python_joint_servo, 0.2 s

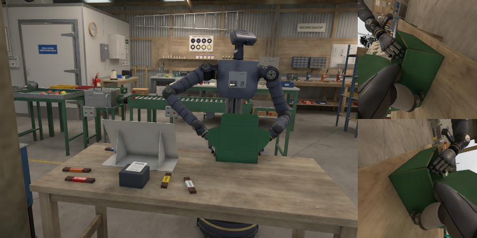R joints 50 51 -100 99 -92 7 98, 442 -123 26, 52 15 -84, -19 98 6, 5, tips 16 40 123, 21 59 125, 5 59 124, -13 57 122, -27 59 109. L joints -5 24 -18 102 -118 55 79, 428 123 26, 53 -13 -84, 15 99 -6, 5, tips 17 -40 122, 20 -60 125, 4 -59 124, -12 -58 121, -28 -60 109. Torso joints 819. Base. Camera 2011 -123 611, -96 -15 -23, -16 99 2
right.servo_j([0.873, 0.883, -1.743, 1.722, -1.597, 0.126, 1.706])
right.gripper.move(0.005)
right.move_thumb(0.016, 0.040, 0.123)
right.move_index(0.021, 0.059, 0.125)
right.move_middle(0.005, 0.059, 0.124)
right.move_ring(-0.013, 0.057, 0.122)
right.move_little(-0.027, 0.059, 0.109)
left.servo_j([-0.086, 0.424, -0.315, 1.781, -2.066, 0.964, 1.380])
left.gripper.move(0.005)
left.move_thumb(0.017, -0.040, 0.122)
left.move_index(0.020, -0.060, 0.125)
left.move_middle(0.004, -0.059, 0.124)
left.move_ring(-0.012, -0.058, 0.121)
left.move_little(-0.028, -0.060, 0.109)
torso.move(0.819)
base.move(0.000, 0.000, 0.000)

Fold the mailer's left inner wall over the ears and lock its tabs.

right.servo_j([0.880, 0.871, -1.746, 1.714, -1.602, 0.141, 1.715])
right.gripper.move(0.000)
right.move_thumb(0.016, 0.041, 0.122)
left.servo_j([-0.084, 0.418, -0.322, 1.781, -2.079, 0.963, 1.389])
left.gripper.move(0.000)
left.move_thumb(0.017, -0.049, 0.118)
left.move_index(0.020, -0.054, 0.123)
left.move_middle(0.004, -0.058, 0.124)
left.move_ring(-0.012, -0.059, 0.121)
left.move_little(-0.028, -0.061, 0.109)
